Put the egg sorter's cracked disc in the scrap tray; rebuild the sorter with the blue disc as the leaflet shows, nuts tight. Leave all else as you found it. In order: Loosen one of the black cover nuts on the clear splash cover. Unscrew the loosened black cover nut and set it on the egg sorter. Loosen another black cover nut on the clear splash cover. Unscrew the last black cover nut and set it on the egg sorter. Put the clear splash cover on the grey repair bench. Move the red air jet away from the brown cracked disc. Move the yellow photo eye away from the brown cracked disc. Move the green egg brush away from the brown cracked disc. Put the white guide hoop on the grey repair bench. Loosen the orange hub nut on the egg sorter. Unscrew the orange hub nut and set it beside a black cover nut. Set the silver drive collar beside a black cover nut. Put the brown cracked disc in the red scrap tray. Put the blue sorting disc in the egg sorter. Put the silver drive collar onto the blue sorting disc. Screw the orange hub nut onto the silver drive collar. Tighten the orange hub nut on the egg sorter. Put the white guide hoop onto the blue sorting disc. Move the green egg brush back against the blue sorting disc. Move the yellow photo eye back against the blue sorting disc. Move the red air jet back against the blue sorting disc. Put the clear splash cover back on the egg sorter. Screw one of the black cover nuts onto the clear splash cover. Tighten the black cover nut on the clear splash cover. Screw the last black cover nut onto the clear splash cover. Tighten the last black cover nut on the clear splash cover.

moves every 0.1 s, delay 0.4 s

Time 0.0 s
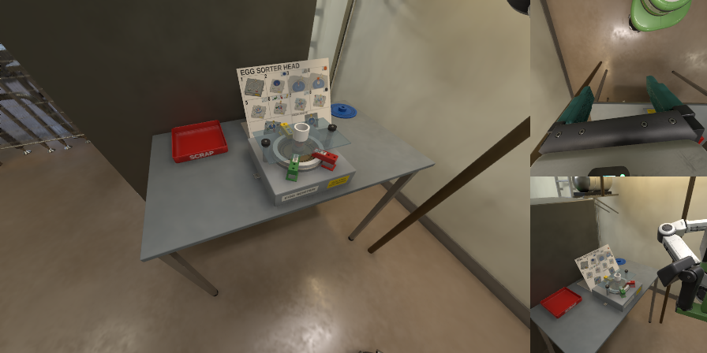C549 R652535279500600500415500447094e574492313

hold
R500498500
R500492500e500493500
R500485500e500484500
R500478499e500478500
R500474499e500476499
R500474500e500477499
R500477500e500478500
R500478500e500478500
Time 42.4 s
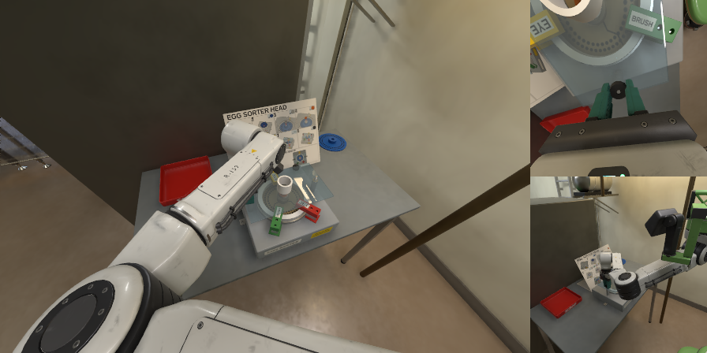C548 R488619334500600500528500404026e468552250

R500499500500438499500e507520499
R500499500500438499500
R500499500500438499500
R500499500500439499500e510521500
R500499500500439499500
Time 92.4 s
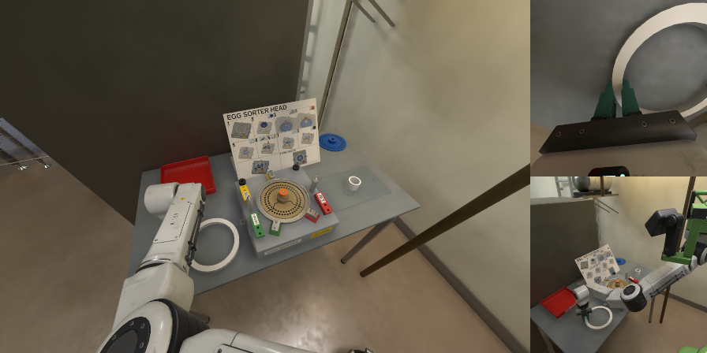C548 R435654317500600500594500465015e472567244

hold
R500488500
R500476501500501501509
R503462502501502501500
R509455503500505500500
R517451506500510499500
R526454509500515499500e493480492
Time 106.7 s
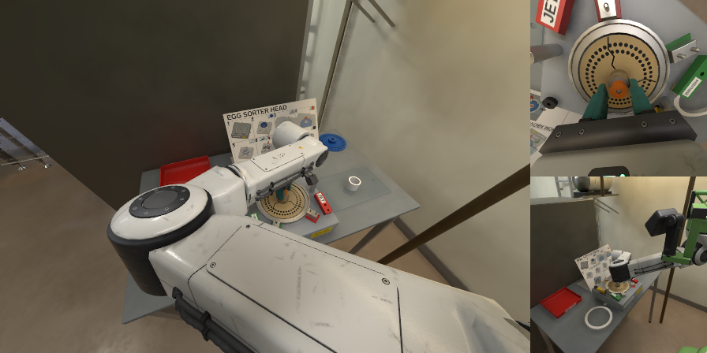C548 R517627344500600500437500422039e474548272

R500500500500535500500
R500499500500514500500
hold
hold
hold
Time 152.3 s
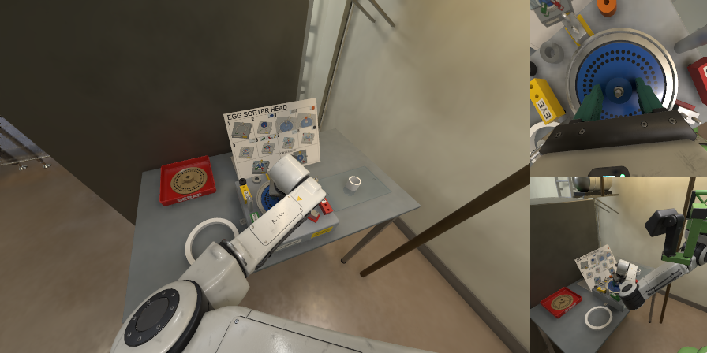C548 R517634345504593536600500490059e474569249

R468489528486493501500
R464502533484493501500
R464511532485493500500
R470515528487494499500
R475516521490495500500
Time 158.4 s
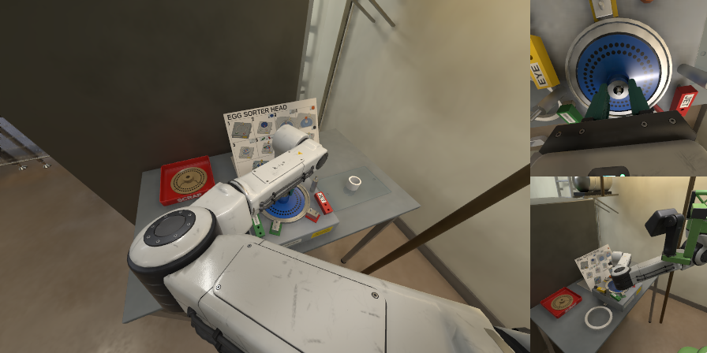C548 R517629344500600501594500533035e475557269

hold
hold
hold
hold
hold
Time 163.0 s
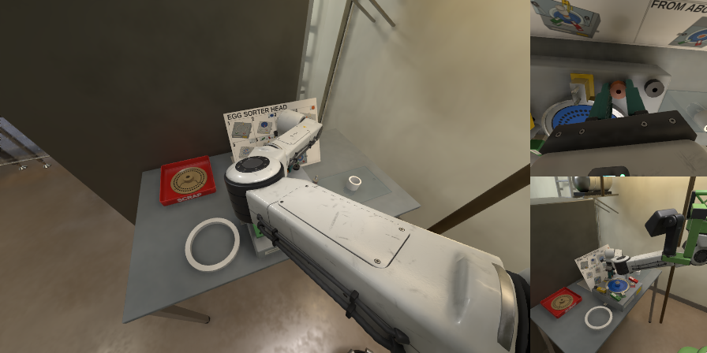C548 R522637378499600500583500556027e497560297

R496475471500471500500
R495478461499461500500
R495483455499455500500e476511462
R495487454499454499500
R495492458499458499500
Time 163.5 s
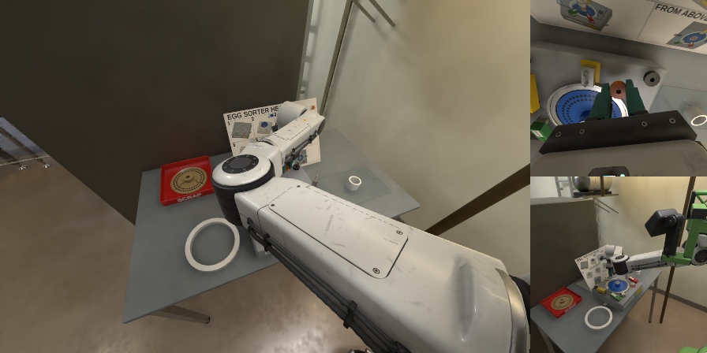C548 R521627374500600501575499566026e492556294

R496496464499464500500
R498501473499473500500
R499505482499482500500
R499507491499491500500
R500507497
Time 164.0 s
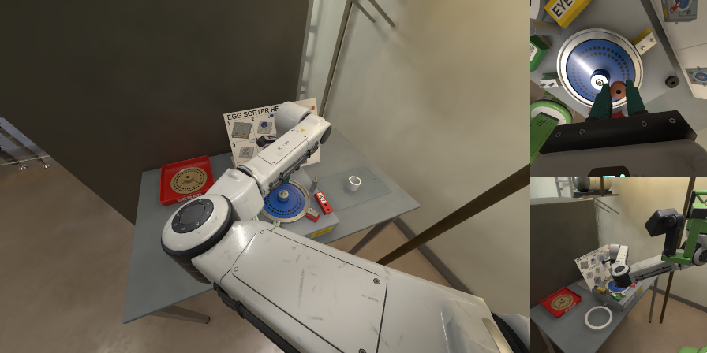C548 R518619352500600501508499600026e480561275

hold
R500502500
hold
hold
R500503500
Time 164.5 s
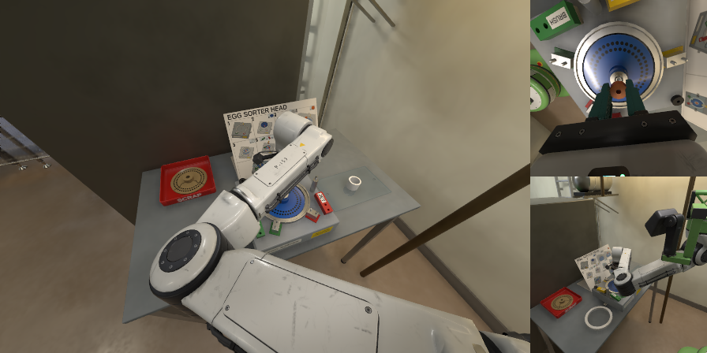C548 R517621344500600500479500598026e478566268

R500507500
R500508500
R500506500
R500503500
hold
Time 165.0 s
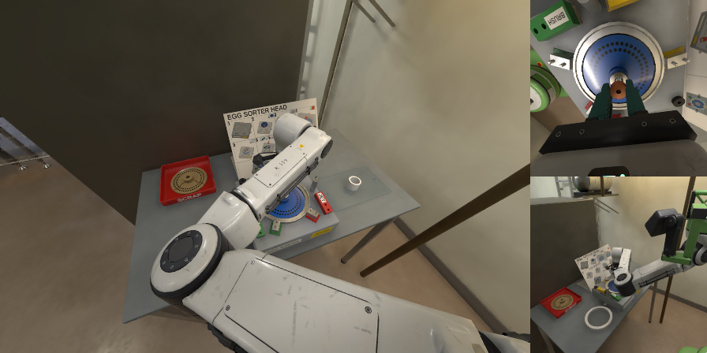C548 R517622344500600500480500598026e478566268

hold
R500502500
R500504500
R501505499
R501504499500504500500
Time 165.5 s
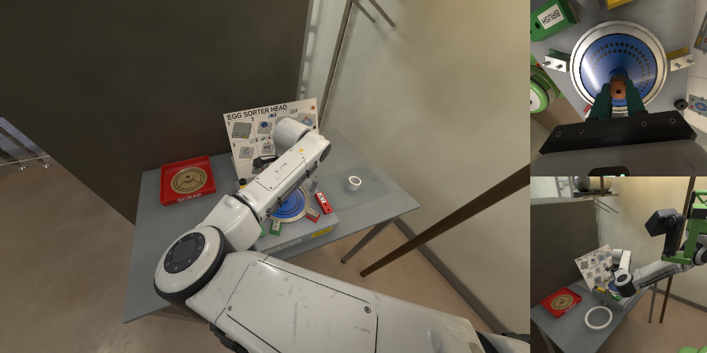C548 R517625344500600500480500598026e479567267

R500502500501525500500
R500501500500548500500
R500501500500559500500
R500501500500561500500
R500501500500562500500
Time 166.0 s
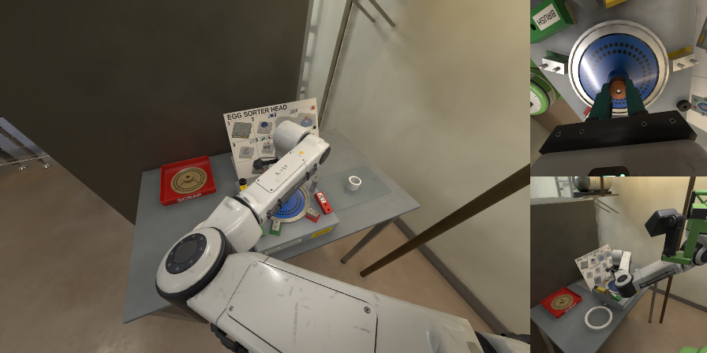C548 R517627344500600500485500599027e479568267

R500501500500562500500
R500501500500561500500
R500501500500561500500
R500500500500562500500
R500500500500562500500e498486503
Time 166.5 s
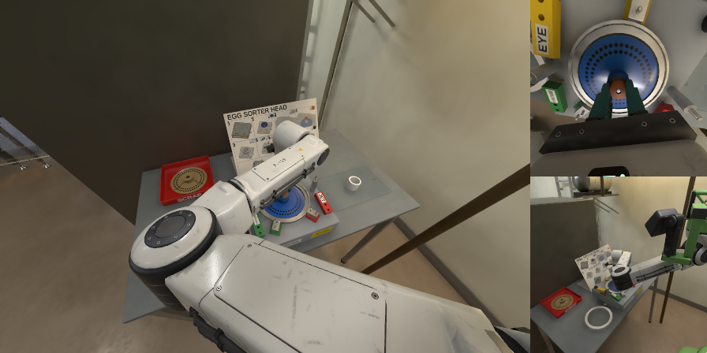C548 R517627344500600500580500560027e476557270

R500500500500561500500
R500500500500561500500
R500500500500562500500
R500500500500562500500
R500500500500562500500
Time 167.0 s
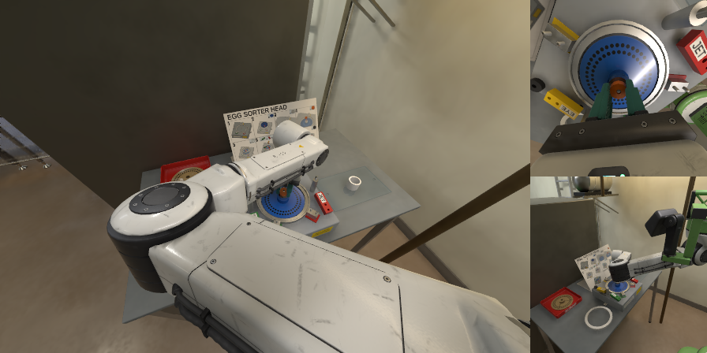C548 R517627344500600500589500454026e474547273

R500500500500562500500
R500500500500561500500
R500500500500561500500
R500500500500562500500
R500500500500562500500
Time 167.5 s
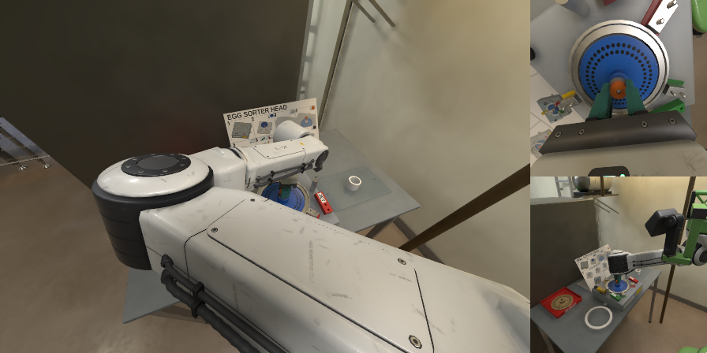C548 R517627344500600500497500400026e474539276

R500500500500562500500
R500500500500561500500
R500500500500561500500e501493503
R500500500500558500513
R500500500500537500500
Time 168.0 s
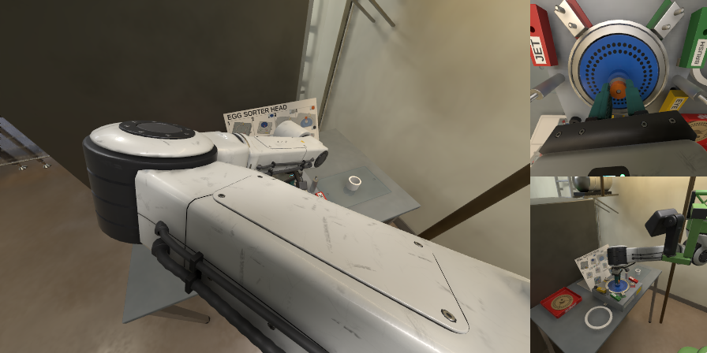C548 R517627344500600500409500459026e475531279

R500500500500514500500
hold
hold
hold
hold
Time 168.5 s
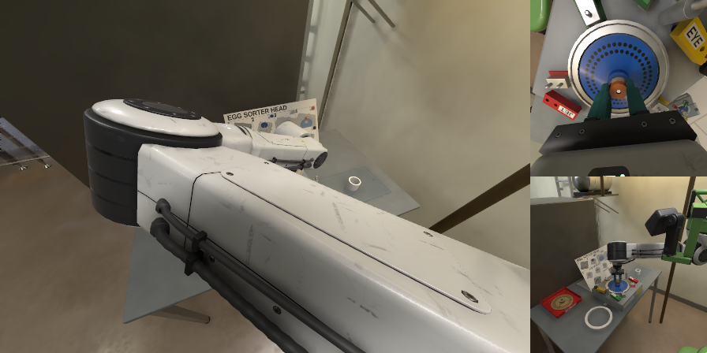C549 R515628343500600500410500543034e475528278

hold
R501500500500477500500
R501500500500453500500
R500500500500443500500
R500499500500442500500
R500499500500442500500
R501500500500442500500
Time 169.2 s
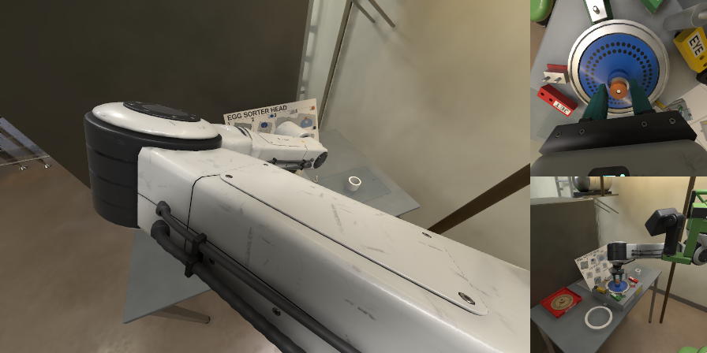C549 R516628343500600500403500523039e475529278

R500500499500442500500
R500500500500442500500
R500500500500442500500e498516494
R500500500500442500500
R500500500500442500500
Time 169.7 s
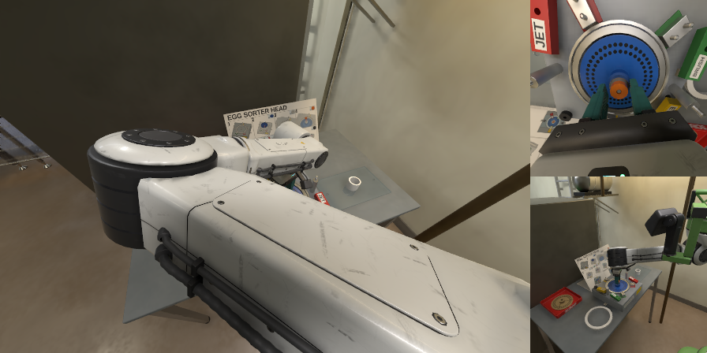C549 R516628343500600500432500427039e474534276

R500499500500442500500
R500500500500442500500
R500500499500442500500
R501500500500442500500
R501499500500442500500e501519494
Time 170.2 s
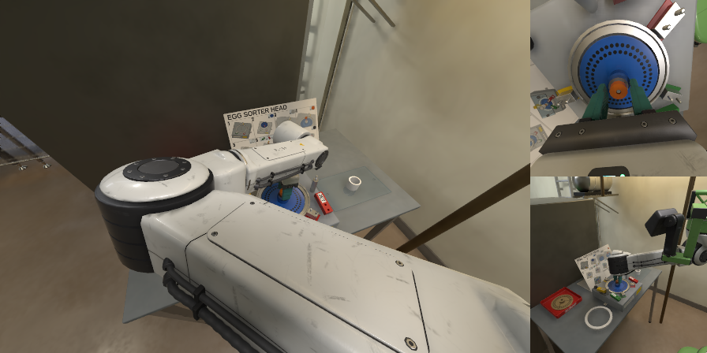C548 R518627344500600500530500404039e474540275

R500500500500442500500
R500500500500442500500
R500500500500442500500
R500500500500442500500
R500500500500442500500
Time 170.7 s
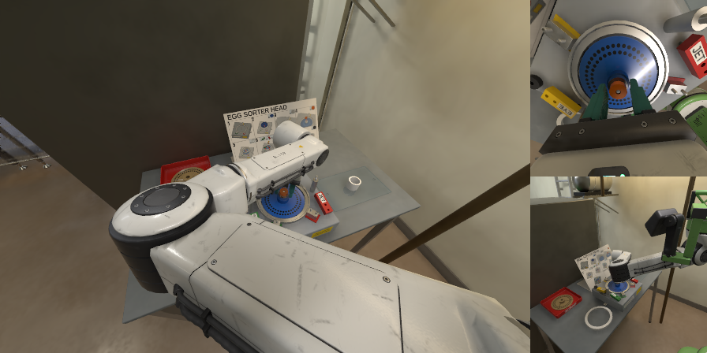C548 R518627344500600500598500479039e474548273

R500500500500443500500
R500499500500442500500
R501499499499442500500
R501500500499442500500e509524496
R500501500500446500460
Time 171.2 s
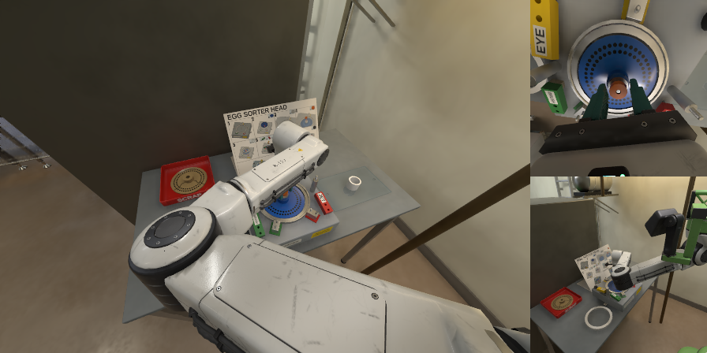C548 R517627344500600500566499575039e476557270

R500500500500466501500
R500499500500487501500
hold
hold
hold
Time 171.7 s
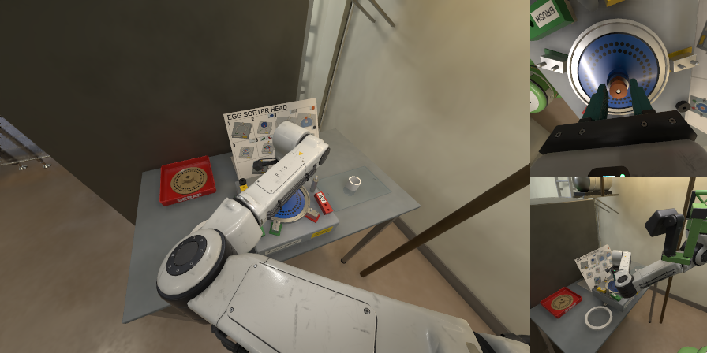C548 R517627344500600501473500596039e479569267

hold
hold
hold
hold
R500500500500525500500
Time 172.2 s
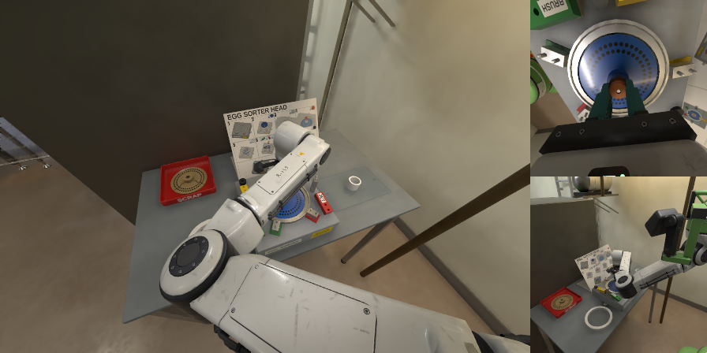C548 R518627344500600500468500595026e480570267

R500500500500550500500
R500500500500561500500
R500500500500561500500
R500500500500561500500
R500500500500562500500
R500500500500562500500
R500500500500561500500
